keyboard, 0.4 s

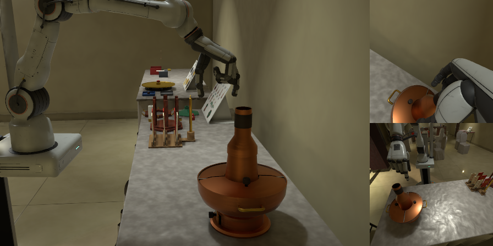R 110 237 1238, 1 100 3, 100 -1 4, 61, tips 21 10 177, 21 123 178, 9 62 105, -14 58 94, -30 55 84. Base. Camera 688, 0 27 96, 100 1 0

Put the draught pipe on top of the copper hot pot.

esc
